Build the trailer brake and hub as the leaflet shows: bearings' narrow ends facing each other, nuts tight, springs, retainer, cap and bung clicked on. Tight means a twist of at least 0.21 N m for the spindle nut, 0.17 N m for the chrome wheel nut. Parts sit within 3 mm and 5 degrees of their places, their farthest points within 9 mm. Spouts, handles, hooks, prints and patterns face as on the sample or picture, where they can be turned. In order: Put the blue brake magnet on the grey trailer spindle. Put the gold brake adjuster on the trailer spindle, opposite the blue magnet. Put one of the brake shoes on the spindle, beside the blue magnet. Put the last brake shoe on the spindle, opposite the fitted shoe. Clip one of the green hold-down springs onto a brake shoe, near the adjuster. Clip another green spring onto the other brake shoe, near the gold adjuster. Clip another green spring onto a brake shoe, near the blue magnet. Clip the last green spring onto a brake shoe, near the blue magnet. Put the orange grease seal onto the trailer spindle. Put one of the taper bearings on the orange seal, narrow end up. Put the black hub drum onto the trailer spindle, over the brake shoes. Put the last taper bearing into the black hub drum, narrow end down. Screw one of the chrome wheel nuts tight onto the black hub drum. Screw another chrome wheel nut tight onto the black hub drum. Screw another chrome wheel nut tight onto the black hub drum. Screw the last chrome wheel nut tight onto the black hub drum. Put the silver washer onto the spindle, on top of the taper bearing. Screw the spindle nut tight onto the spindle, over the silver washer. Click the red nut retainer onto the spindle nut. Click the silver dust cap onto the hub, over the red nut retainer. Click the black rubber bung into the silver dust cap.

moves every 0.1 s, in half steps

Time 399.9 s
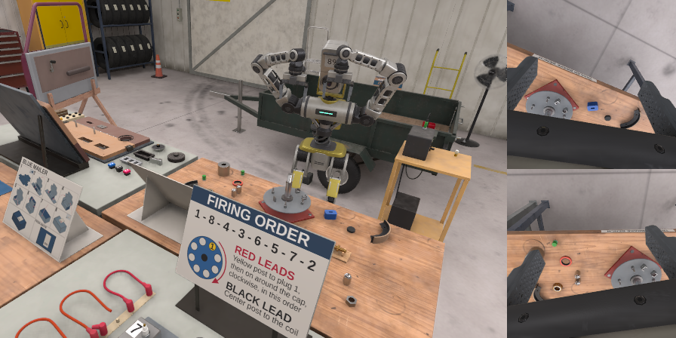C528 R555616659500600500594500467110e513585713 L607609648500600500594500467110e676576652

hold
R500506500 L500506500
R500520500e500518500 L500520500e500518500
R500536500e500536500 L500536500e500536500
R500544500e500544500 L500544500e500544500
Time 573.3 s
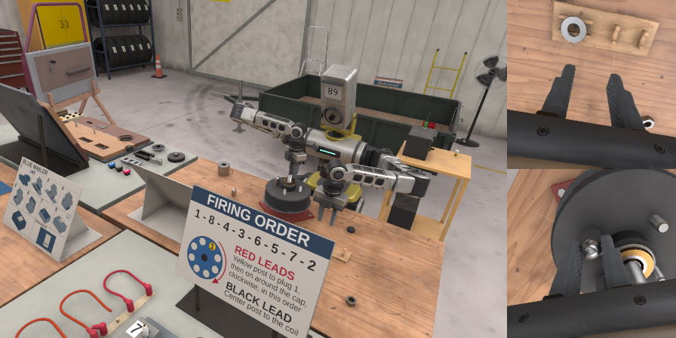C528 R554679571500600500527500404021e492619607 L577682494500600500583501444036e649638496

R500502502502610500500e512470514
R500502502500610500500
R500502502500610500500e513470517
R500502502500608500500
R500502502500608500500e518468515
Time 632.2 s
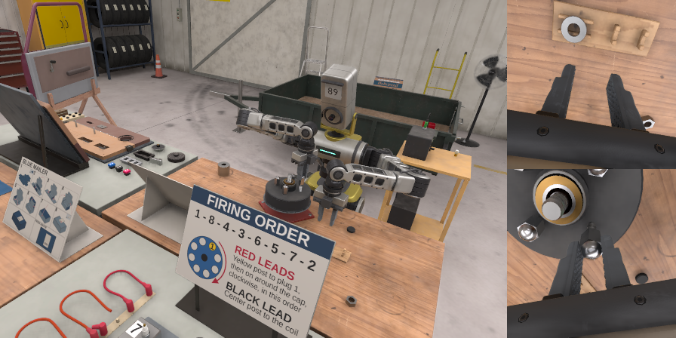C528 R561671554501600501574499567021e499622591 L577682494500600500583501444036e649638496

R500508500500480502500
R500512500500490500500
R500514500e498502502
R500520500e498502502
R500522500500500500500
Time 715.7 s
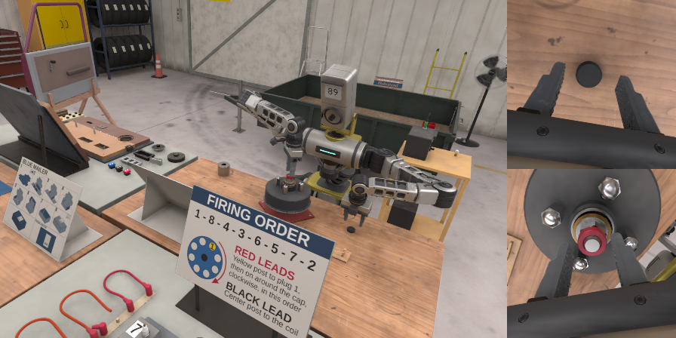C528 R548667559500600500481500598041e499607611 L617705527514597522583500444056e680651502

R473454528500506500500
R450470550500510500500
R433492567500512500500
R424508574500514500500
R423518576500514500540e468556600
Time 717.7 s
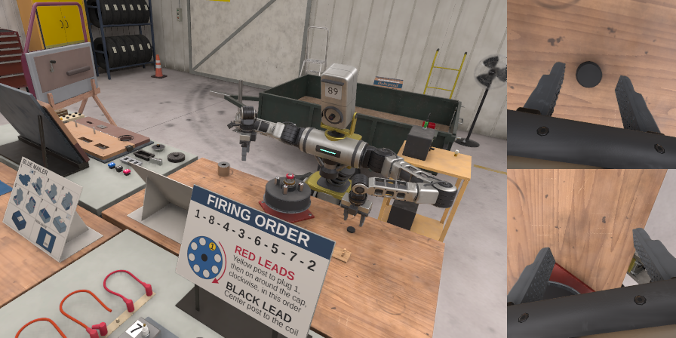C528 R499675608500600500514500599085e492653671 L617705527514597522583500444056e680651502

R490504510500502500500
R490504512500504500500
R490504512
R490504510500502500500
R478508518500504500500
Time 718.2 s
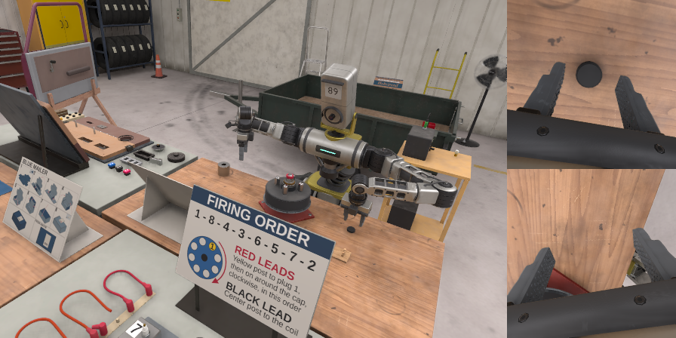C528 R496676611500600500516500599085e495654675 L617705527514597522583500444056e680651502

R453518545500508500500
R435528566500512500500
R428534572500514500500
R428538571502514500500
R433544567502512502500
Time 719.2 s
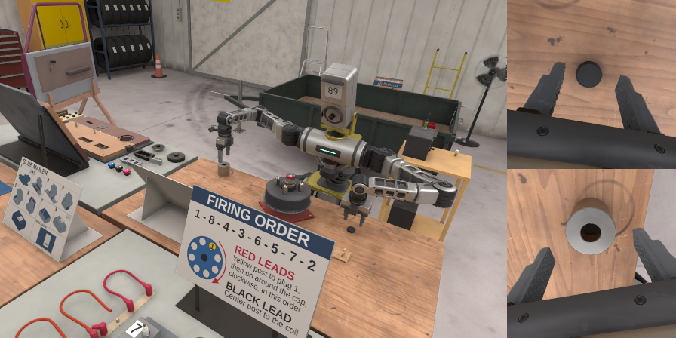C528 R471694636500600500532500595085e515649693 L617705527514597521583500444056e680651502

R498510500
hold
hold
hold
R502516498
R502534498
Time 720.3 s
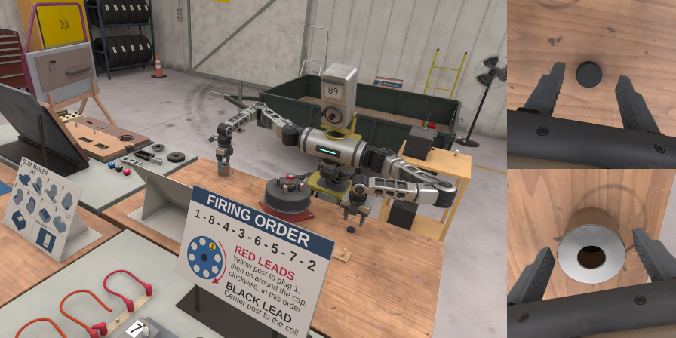C528 R471709636500600500532500595085e515644693 L617705527514597522583500444056e680651502

hold
hold
hold
R500500500500502500460
R500500500500502500460
R500500500500500500460
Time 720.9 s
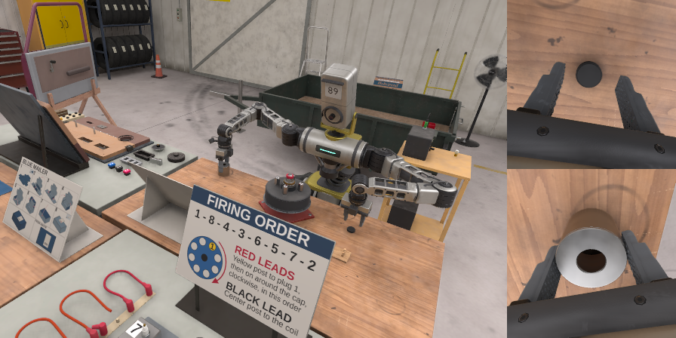C528 R471709636500600500533500594063e515644692 L617705527514597522583500444056e680651502

R500500500500498500490
R500492500500500500490
R500476500500500500490
R505456497500498500500e502506500
R510436490e500508500
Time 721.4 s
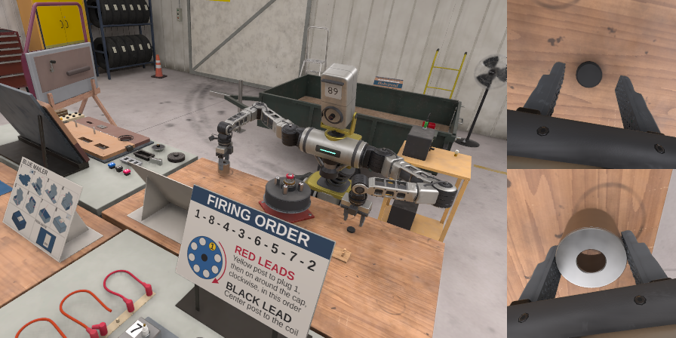C528 R471704635500600500532500595063e515644693 L617705527514597522583500444056e680651502

R522426478500496500500
R539426462500492500500
R550432450500490500500
R557440441500488498500
R562450438500488498500
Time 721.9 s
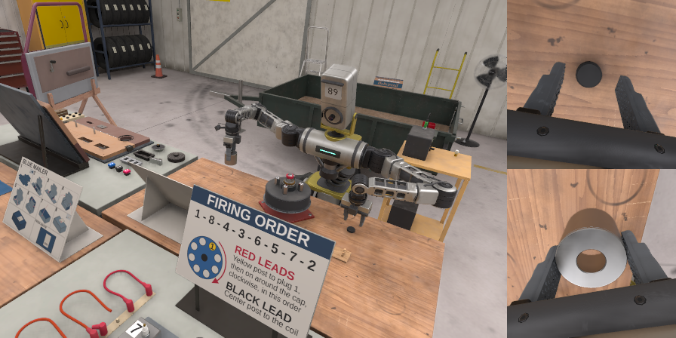C528 R482685624500600500525500597063e510645689 L617705527514597522583500444056e680651502

R567458435500488500500
R567462433500488500500
R567464431500488498500
R557474445498490498500
R534486468498494498500
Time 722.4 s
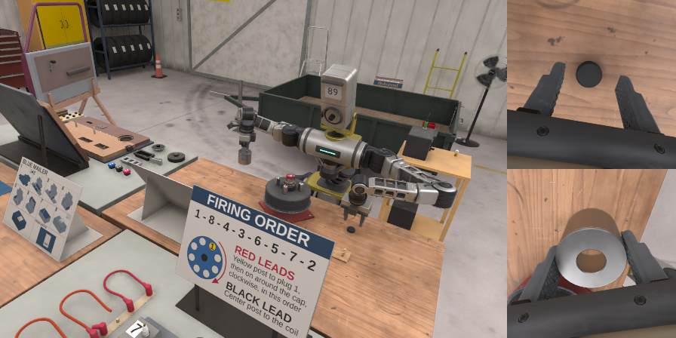C528 R500675607499600500514500599063e494649673 L617705527514597522583500444056e680651502

R517492483500496500500
R513492486500496500500
R513492486
R513494486
R513494486498498498500
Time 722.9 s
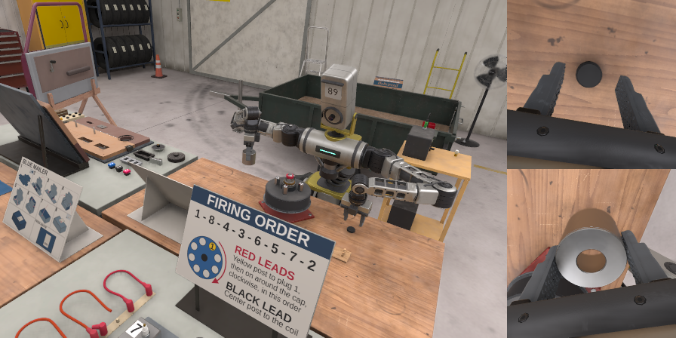C528 R504673603500600500511500599063e489651665 L617705527514597522583500444056e680651502

R513494486500496500500
R512492488
R514492488500498500500
R517490485500496500500
R537482464500492500500e483470448
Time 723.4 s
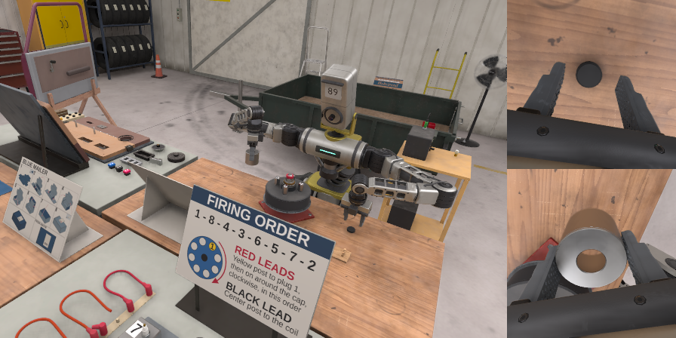C528 R508671599500600500508500600063e486650659 L617705527514597521583500444056e680651502

R557472441500490500500e473458410
R569466431500488500500e475456388
R571466431498486498500e491448391
R569466431498486498500e507430406 Le500494502
R569466431500486500500e519420416
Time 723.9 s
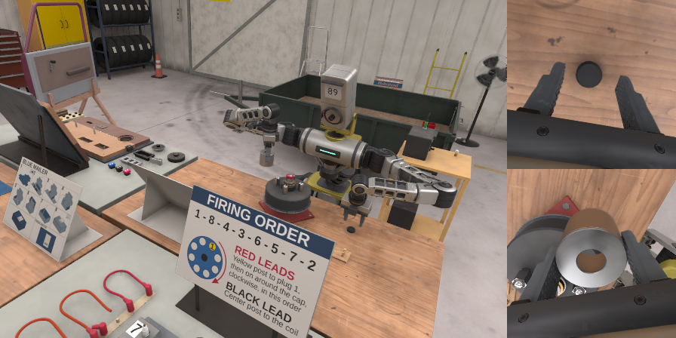C528 R526662581500600500496500600063e482635631 L617705527514597522583500444056e680651502

R569468431498486500500e528430414
R569470431498488500500
R567478433498488498500
R564488436498488498500
R549502452498490500500
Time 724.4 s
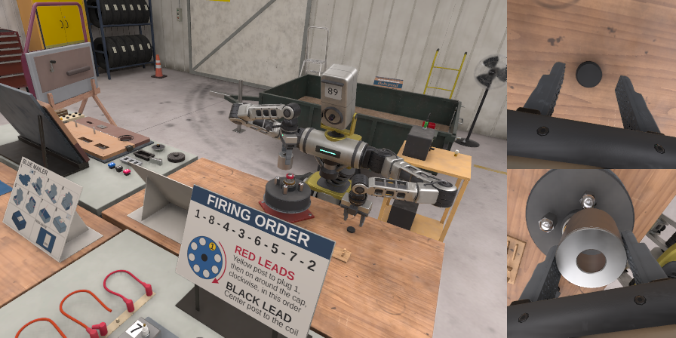C528 R545656563500600500484500599063e491621607 L617705527514597521583500444056e680650502

R530514469500492500500
R513516484
R503512496
hold
R500500500
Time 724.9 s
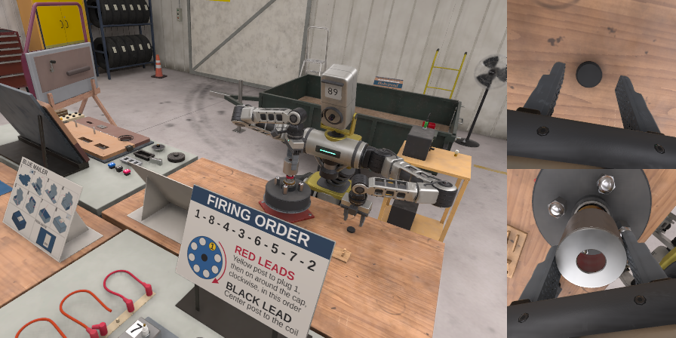C528 R549659559500600500481500598063e493621601 L617705527514597522583500444056e680650502

hold
R500500500
hold
R502508502
R502514502
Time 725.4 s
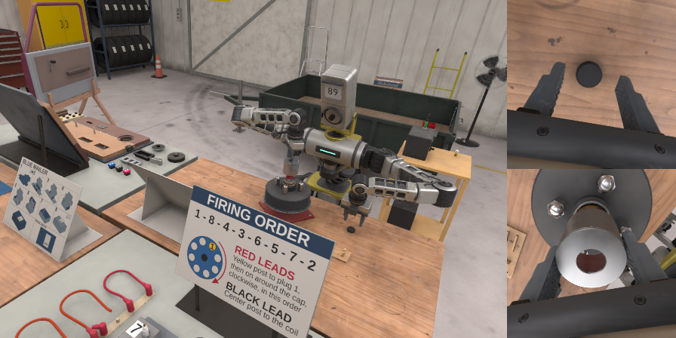C528 R549660559500600500481500598063e493622601 L617705527514597522583500444056e680650502

R502516500
R500516500
R500522500
R500530500
R500536500
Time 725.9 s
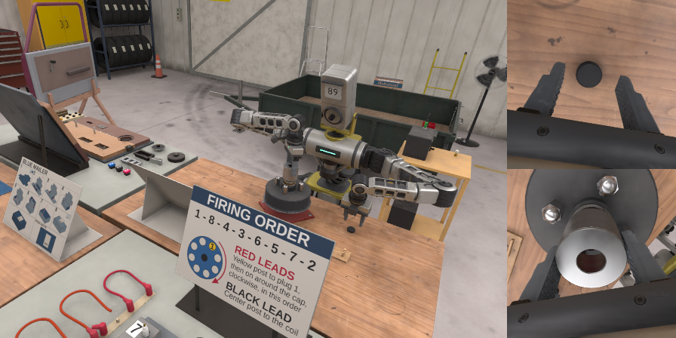C528 R549667559500600500481500598063e492624601 L617705527514597522583500444056e680650502

R500536502
R500526500
R500518500
R500514500
R500512500
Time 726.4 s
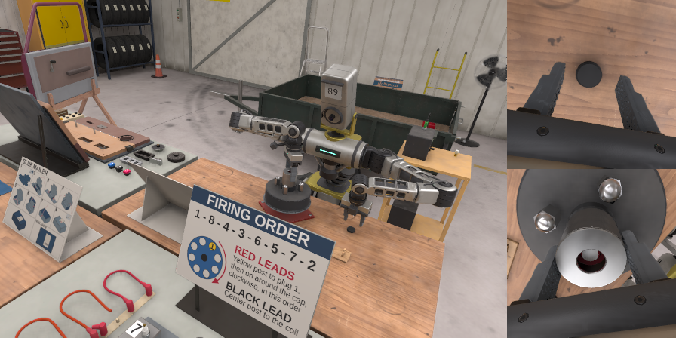C528 R549673559500600500481500598063e491628600 L617705527514597522583500444056e680650502

R500508500
hold
hold
R500504500500500500510
R500504500500500500509
hold
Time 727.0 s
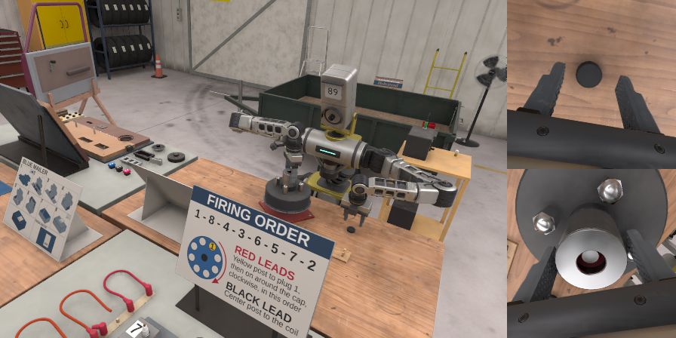C528 R549674559500600500481500598072e491628600 L617705527514597522583500444056e680651502

hold
R500492500
R500476500
R500464500
R500460500
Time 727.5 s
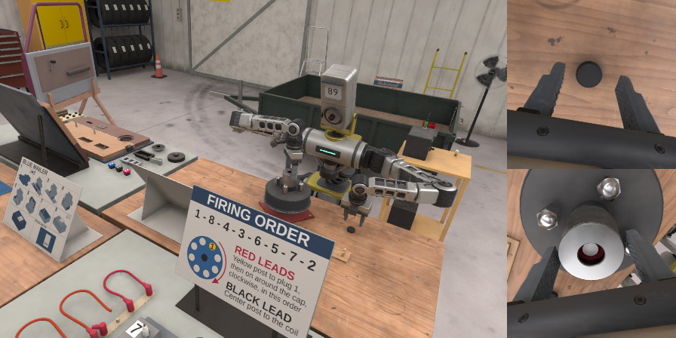C528 R549670559500600500481500598072e491626601 L617705527514597522583500444056e680650502

R500470500
R500484500
R500494500
hold
hold
R500500500500500500466
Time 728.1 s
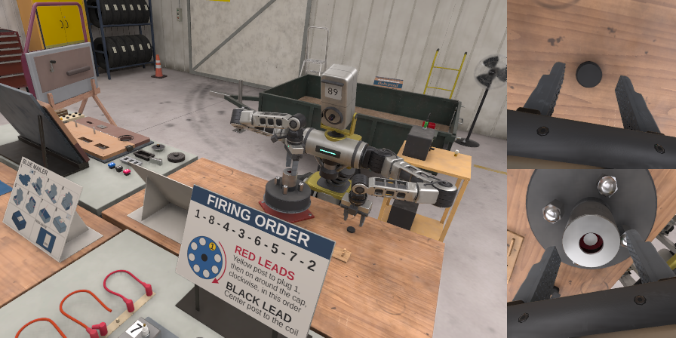C528 R549665559500600500481500598072e492624601 L617705527514597522583500444056e680650502

hold
hold
hold
R500504500
R500512500
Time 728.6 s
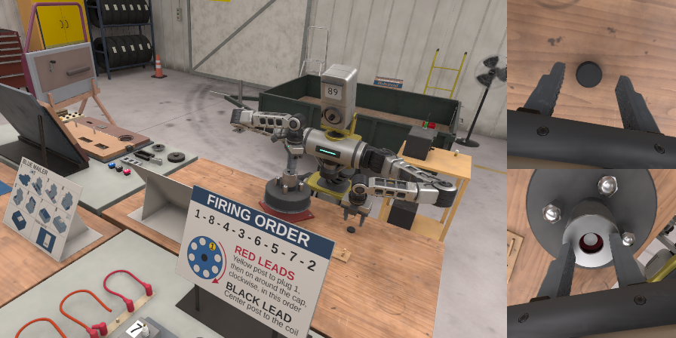C528 R549665559500600500481500598038e492624601 L617705527514597522583500444056e680650502

R500518500
R500520500
R498528500
R498532500
R500534500
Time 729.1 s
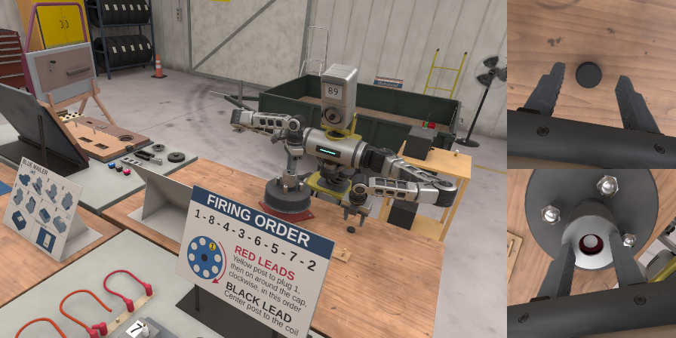C528 R549666559500600500481500598038e492625601 L617705527514597521583500444056e680650502

hold
R500526500
R500510500
R500502500500500500534
R500500500
R500506500
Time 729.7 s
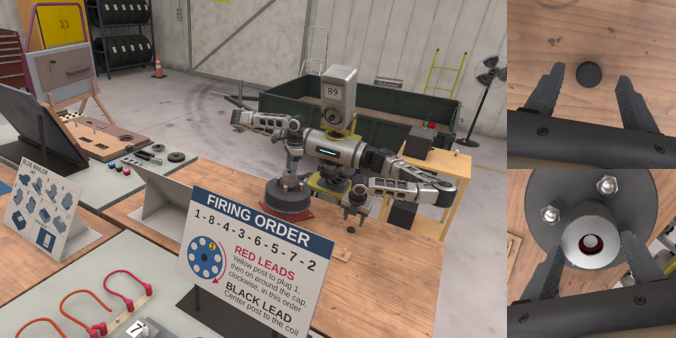C528 R549666559500600500481500598072e492625601 L617705527514597522583500444056e680651502

R500520500
R500530500
R500534500
R500526500
R500512500
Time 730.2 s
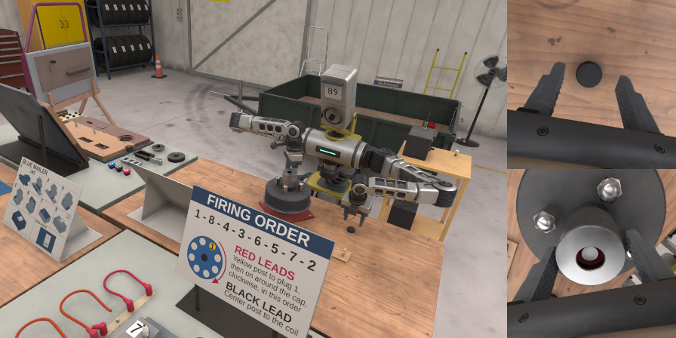C528 R549673559500600500481500598072e491628600 L617705527514597522583500444056e680650502

R500504500
hold
hold
R500500500500500500460
R500500500500500500460
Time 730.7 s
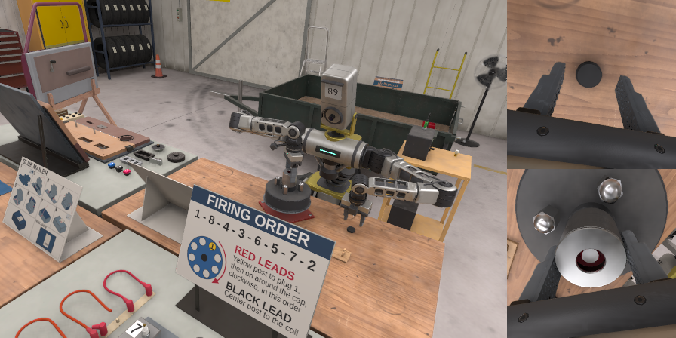C528 R549674559500600500481500598063e491628600 L617705527514597522583500444056e680650502

R500500500500500500460
R500500500500500500490
R500500500500500500490
R500498500500500500490
R500496500
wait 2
R500496500500500500510 L500510500
R500496500500500500509 L500522500
L500532500
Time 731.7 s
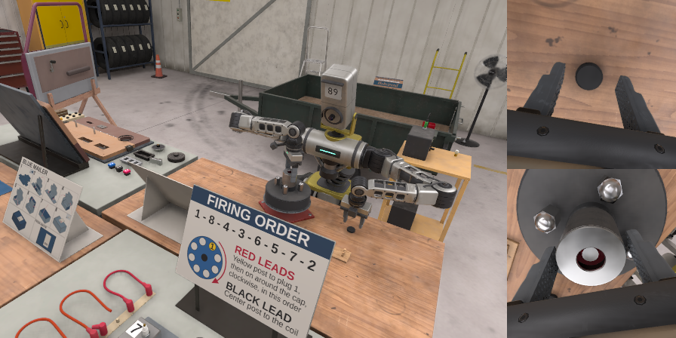C528 R549673559500600500481500598072e491628600 L617708527514597522583500444056e680651502

R500500500 L500536500
L502532500
L500522500
L500512500
L500504500
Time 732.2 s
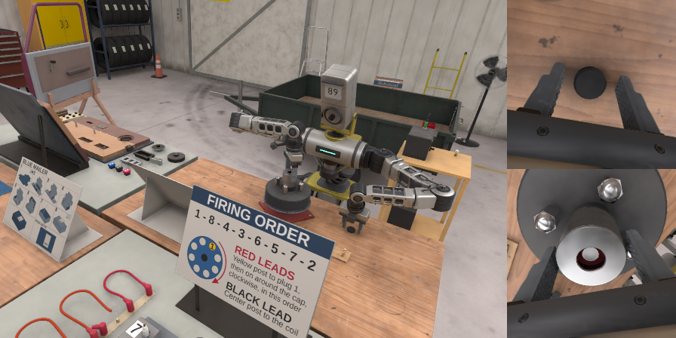C528 R549673559500600500481500598072e491628600 L617715527514597522583500444056e680654502

hold
hold
L500500500500500500460
L500500500500500500460
L500500500500500500460
L500500500500500500490
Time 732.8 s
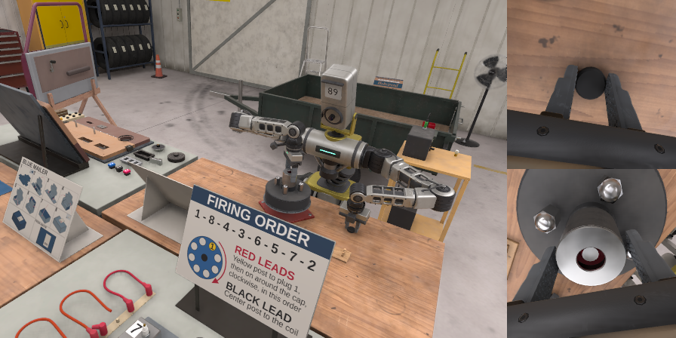C528 R549673559500600500481500598072e491628600 L617715527514597522583500444031e680654502

R500492500 L500490500500500500490
R500476500 L500476500500500500490
R500462500 L491456503500498500500
R500454502 L478436510
R491448505 L460424519500496500500e452462483
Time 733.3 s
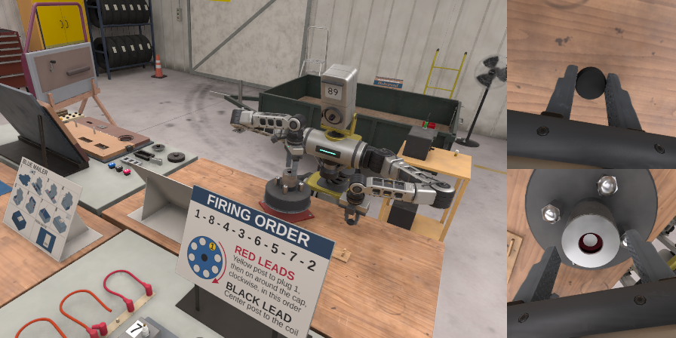C528 R549664559500600500481500598072e492625601 L613703528514597522584501445030e678651501

R477442512e499476528 L444422527500494500500e433454478
R455450526e490476555 L433424533500492498500e420456480
R432464541e477490581 L427428536502492500500e413456485
R416480550e472512590 L424432537502492500500
R409494553e475520597 L422436539500492500500
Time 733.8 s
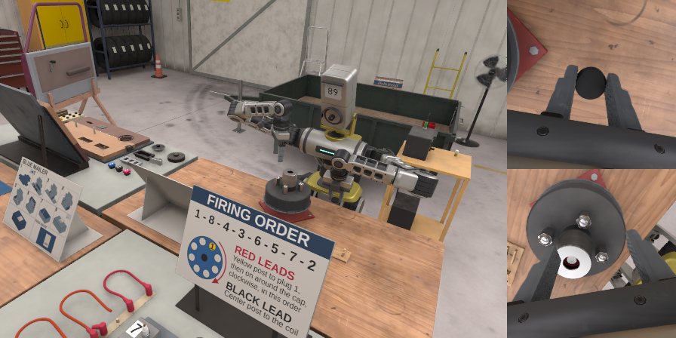C528 R532654569500600499481501598072e488622618 L594683538513597523587500451030e656638497

R409504553502500500508e479528596 L420438539500490500500
R409506553 L420438539500490502500
R412510551 L422438539500492502500
R416518550 L422438539502492500500
R429524542 L420440539502490500500e425456535
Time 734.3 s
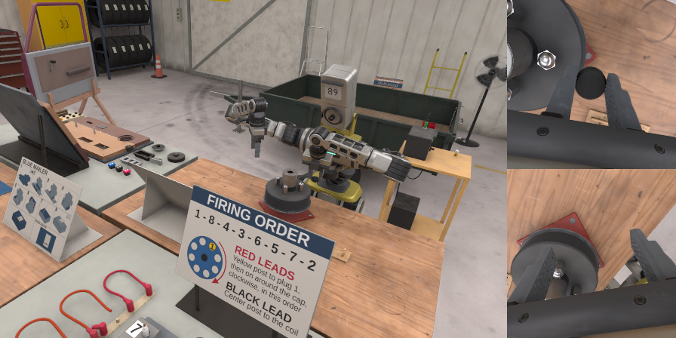C528 R508657583501600500481500598080e484633641 L572665549511596524591500459030e631627502

R450526528 L418444538500490502500
R473522515 L416452540500490502500
R489516506 L413466541500490500500
R498510502 L427492534500492500500
R500504500 L455520523
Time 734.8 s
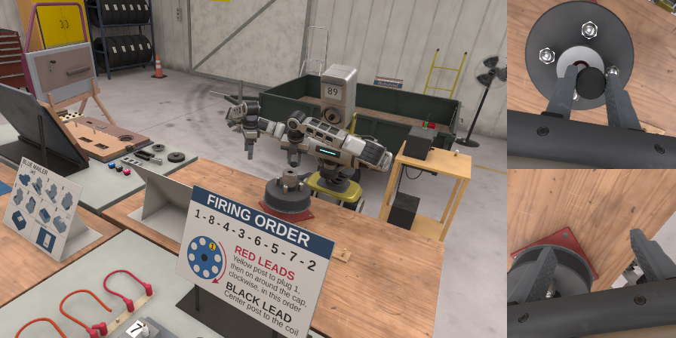C528 R503662586500600500481500598080e484639648 L551657559509597524594499467030e610619515

L480532509500498502500
L494524501
L498512500
hold
hold
hold
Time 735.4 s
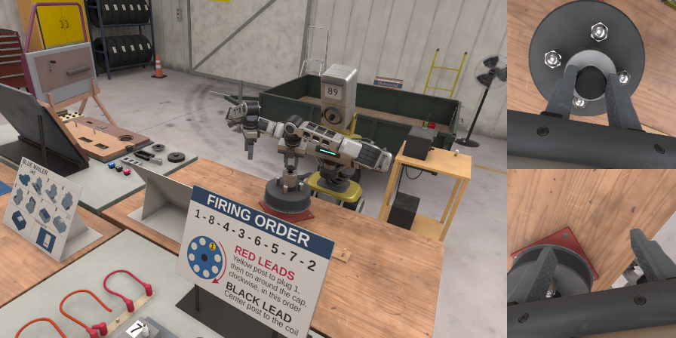C528 R503662586500600500481500598080e484639648 L549662560508597524595500467031e608621515

L502506500
L502512502
L502514502
L500512502
L500510500
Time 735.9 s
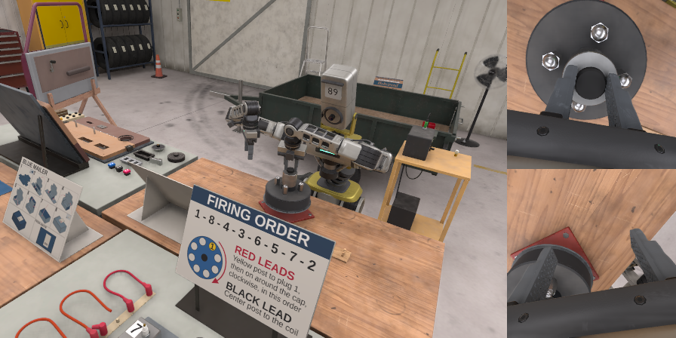C528 R503662586500600500481500598080e484639648 L549665560508597524595500467031e608623514

L500510500e504498499
hold
L500504500
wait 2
L500504500500500500511
hold
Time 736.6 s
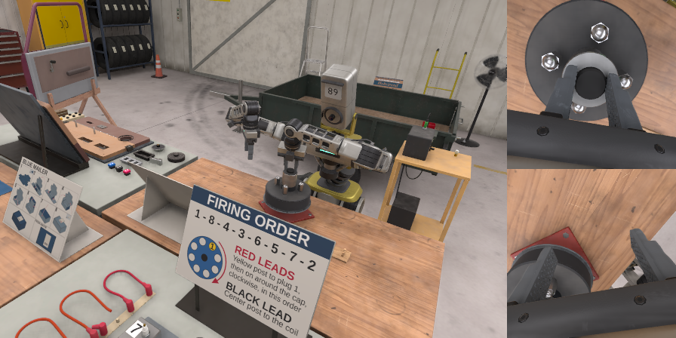C528 R503662586500600500481500598080e484639648 L549665560508597525595500467037e609622514

hold
hold
L500498498493500503500
L499492496481500507500
L499488496470500511500
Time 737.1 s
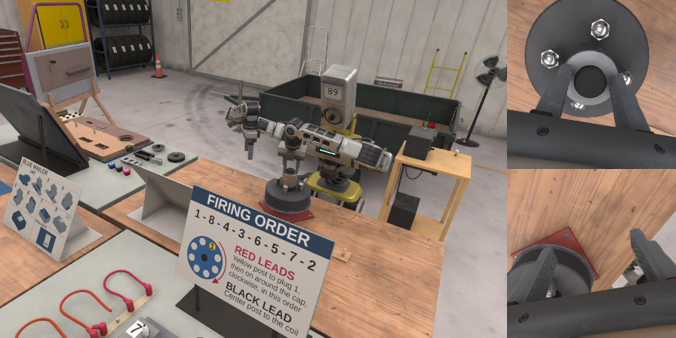C528 R503662586500600500481500598080e484639648 L549665560506598518595500467042e609620515

L499486496468500510500
L499488494474500508500
L499492496
L500496500498500502460
L500498500500500500460
